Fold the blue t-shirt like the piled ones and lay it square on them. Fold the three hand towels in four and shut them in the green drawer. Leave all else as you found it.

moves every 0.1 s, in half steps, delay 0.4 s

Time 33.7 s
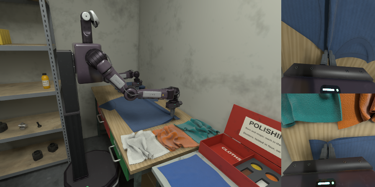C520 R570646513506600503412506453004e484588484 L496646652507600503412507452004e418593604

R498460499503500493500 L502458501503500493500
R498462499 L500464500503500495500
R497470501502500496500 L500470500
R498480499502500496500 L498480499501500498500
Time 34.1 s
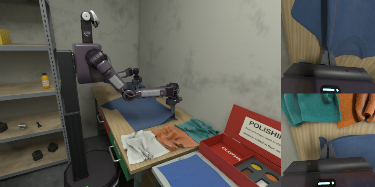C520 R570637512511599505413512453004e481590486 L496637653511599505413512453004e419594601

R498490499 L498490499501500498500
hold
hold
hold
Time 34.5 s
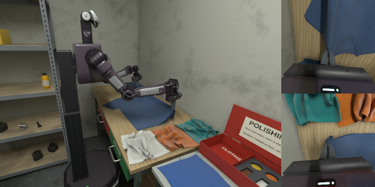C520 R570629513514599507413516453004e480590489 L497629653515599507413516453004e421594598

hold
hold
R496498498501502498500
hold
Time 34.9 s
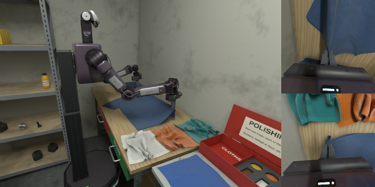C520 R571628513515599507413516453004e480590489 L497628653515599507413517453004e421594598

hold
hold
hold
hold
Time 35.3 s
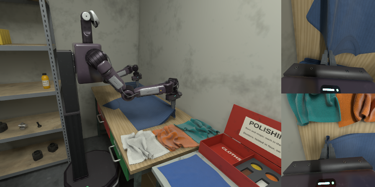C520 R570628512515599507413517454004e480590489 L497628653515599507413517453004e421594598

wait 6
R498494499 L498492499501500498500
R498488499501500498500 L498488499502500496500
R497478501503500495500 L499480502503502495500
R499470502503500493500 L499470502503502495500
R500460500503500493500 L500460500505500494500
R500452500504500491500 L502454501506500492500
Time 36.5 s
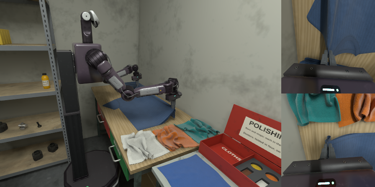C520 R571628512515599508413517454004e480590489 L497627653516598508413518453004e421594598

R502446501505500489500 L504448502505502489500
R504442502505502489500 L505442503505502489500
R504438502506502487500 L507438503506500487500
R504436502506502487500 L508436506506500487500
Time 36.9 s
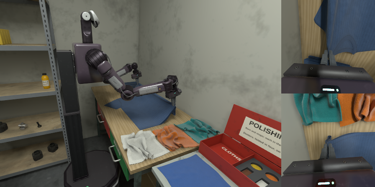C520 R571619513521597511414524454004e478590492 L497620654521597511414524455004e423594596

R503434504506502487500 L508434506508502488500
R505432503507502486500 L510432507508502488500
R505434503507500486500 L511434505507502486500
R506434501506500487500 L513434506507500486500
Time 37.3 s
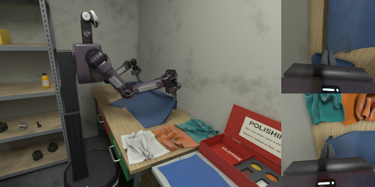C520 R572608513529595514416532456004e478590496 L499608654529595514416532456003e425592594

R505436503508502488500 L512436508506500487500
R507436503509502486500 L512436508506502487500
R507436503506500487500 L512436508506502487500
R509434504504500487500 L513436506508500488500
